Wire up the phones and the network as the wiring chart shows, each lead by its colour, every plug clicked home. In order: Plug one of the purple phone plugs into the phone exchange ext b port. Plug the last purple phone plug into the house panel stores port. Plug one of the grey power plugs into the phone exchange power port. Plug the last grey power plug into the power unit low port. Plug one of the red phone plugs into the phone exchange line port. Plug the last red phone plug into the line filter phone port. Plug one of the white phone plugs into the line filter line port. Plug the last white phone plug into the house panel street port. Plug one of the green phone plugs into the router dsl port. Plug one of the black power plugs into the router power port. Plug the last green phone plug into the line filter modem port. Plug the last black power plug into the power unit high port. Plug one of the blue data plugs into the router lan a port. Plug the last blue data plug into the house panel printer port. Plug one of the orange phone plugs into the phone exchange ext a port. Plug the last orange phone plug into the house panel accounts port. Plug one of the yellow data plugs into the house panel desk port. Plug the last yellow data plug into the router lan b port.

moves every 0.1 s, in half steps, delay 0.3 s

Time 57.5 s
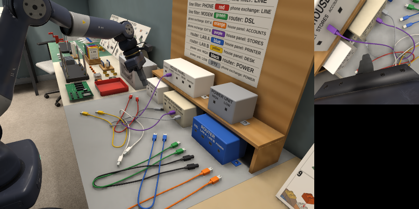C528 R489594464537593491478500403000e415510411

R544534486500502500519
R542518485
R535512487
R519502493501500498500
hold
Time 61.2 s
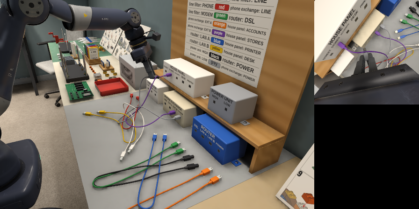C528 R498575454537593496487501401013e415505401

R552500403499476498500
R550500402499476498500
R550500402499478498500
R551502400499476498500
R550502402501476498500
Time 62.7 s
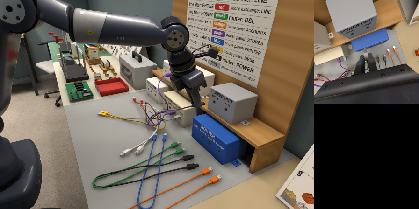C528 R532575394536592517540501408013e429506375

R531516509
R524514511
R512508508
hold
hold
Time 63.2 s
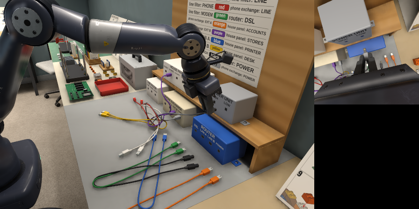C528 R541579392536592518544501410013e438514374

hold
hold
hold
hold
hold
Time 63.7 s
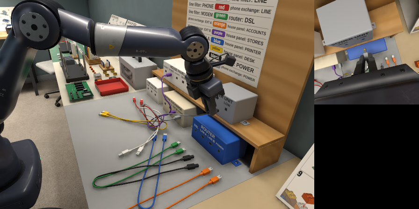C528 R542580393536591518544501410013e439514375

hold
hold
R502498499
R506498500
R508498500
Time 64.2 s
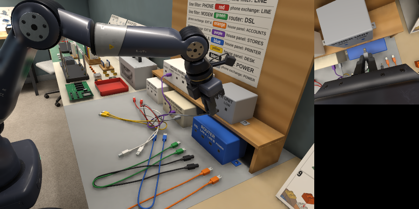C528 R542580393536591518544501410013e439514375

R508498502500498500500
R508498502
R508498500
R508498500
R508500502
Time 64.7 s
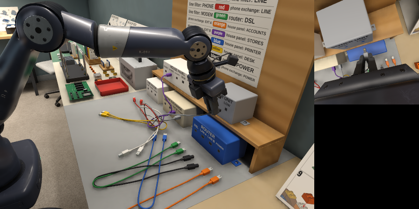C528 R544580393536591519544501410013e441516375

R508498502
R508498502
R507498504
R507498504
R507498504
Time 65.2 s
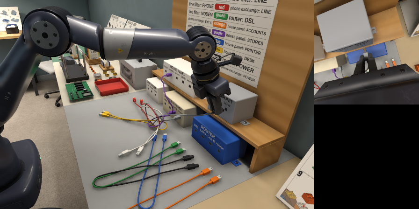C528 R547580394536592519545501410013e443519375

R507496504
R507498504
R509498505
R511496505
R513496506
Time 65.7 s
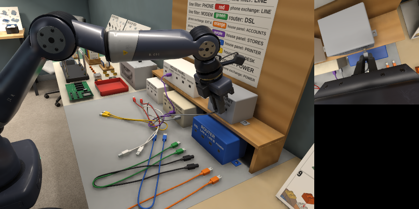C528 R549580395536592519545501411013e445521376

R515496506
R515496506
R517496507
R519496508
R520496510
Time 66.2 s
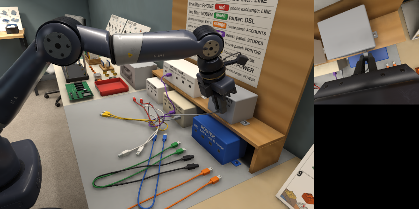C528 R551580396534592518545501411013e448525377

hold
R513496506
hold
R511496505
R508496502
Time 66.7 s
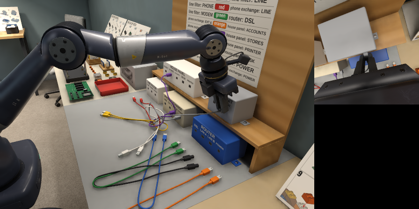C528 R552580397533593518545501411013e450527377

R502496501
R498496499
R495496496
hold
hold
R494496498500500500512
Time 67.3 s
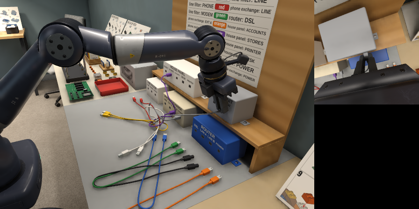C528 R552580397536592519545501411013e448524377

hold
hold
hold
R498496499
R493480496
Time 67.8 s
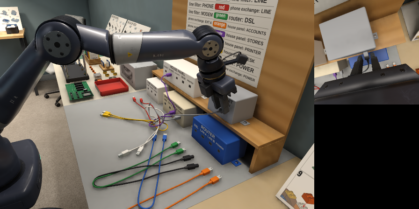C528 R552579396536591519545501411025e447523376

R486464498500498500500
R468456516500490500500
R452460542500480500496
R441474564499472502500
R439494578499468502497
R438504584500466500500
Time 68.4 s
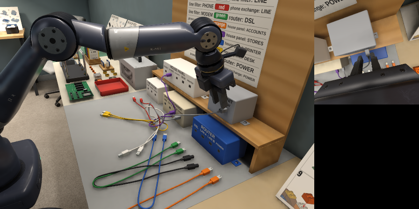C528 R548574397535591520547501412025e444520376

R438502584500464500497
R438502584499464502500
R438502584499464502500
R435502585500464500500
R438502582500466500495
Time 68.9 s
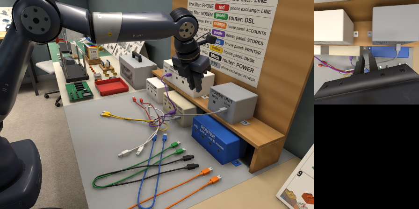C528 R530571420526592530574501433015e433511384

R438502582499466502500
R438504582499466502500
R436502583500466500500
R436502581500466500497
R436502581500464500500
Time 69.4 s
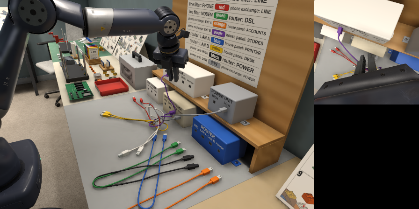C528 R515573441516592535591500458010e428509390

R439502580500464500500
R438502582500464500500
R437506579499466502495
R440516576499468502500
R447532566500472500500
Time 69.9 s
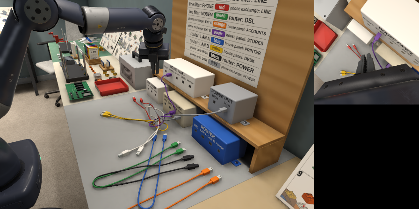C528 R497574464504593538600500490005e425509398

R467562540502482501500
R485586514502492501500
R498594501
R499586498
R499564496
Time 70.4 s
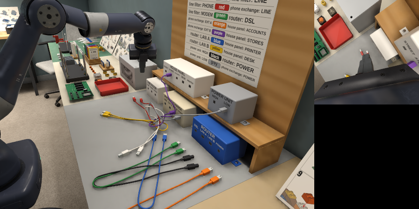C528 R483582483493593536599501517000e424514408

R499542496
R499520498
hold
R499498498
hold
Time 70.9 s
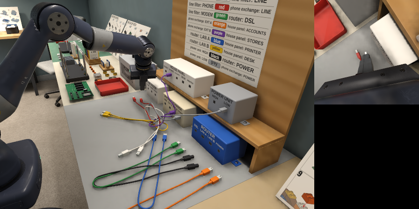C528 R483603483493593537598501518000e428518411

R499498498501500498510
R497502497502500492507
R493506494502500486508
R490510491505500476500
R488516490505500468508
R486518490505500468500
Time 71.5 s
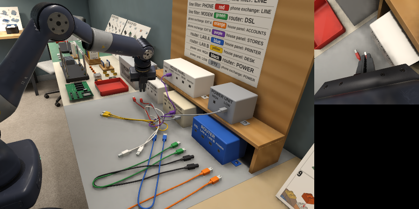C528 R483604483496593538598497518004e426516410

R488520490506500475500
R492524491503500482500
R495526494
R499522498501500498500
R499520498
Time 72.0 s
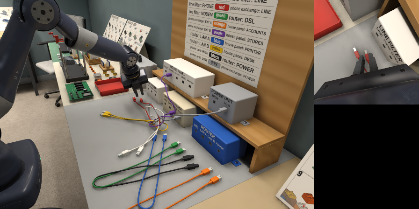C528 R480610480519589542594472517015e419511408

R499512498
R499508498
R502508499
R506508500
R508508500
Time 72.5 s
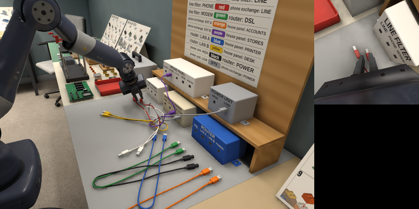C528 R480613480521588543594469517015e419511409

R508508500
R506508500
R506508500
R507506498
R507502498
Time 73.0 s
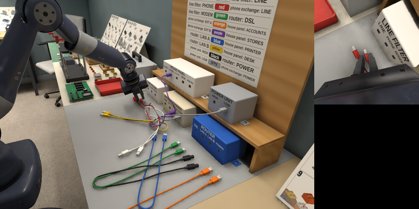C528 R482614481521588543594469517015e421513410

R506500500
R504500499
R502498499
hold
hold
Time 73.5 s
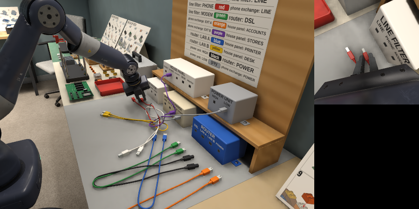C528 R483616481521588542594470517016e422514411

R499498498500500500492
R499498498500500500492
R499498498500500500488
hold
hold
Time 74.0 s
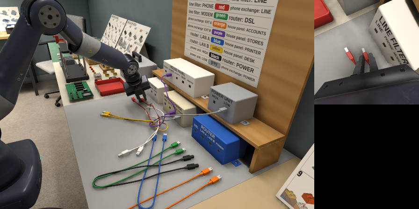C528 R484616481521588542594470517012e422514411

hold
R499498498502500494500
R499498498503502490500
R499496498502504486500
R497498497503502484500
R496498499503502482500
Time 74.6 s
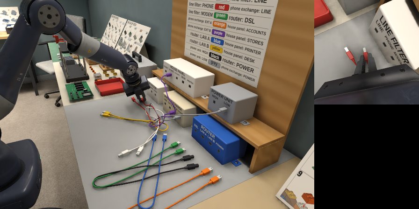C528 R483616481523587543593467517011e422514410

R497496497503504484500
R497498497502502486500
R496498499503502490510
R496498499501500496508
hold
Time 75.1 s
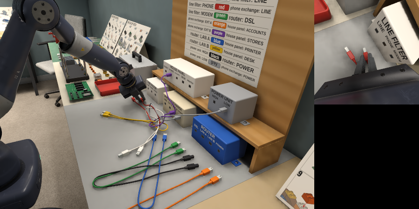C528 R483615480538581544587452513011e418511410

R499502498500500500500
R497500497500500500504
R492490491499500504500
R489482486497500510500
R495478490496498520500
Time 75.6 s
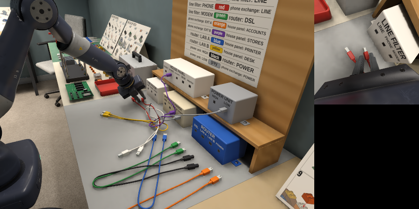C528 R483615481540580545586450512018e417511410

R499484498495496530500
R499488502494494534500
R501490502495494532503
R502490501496496526500
R501494498497498518500
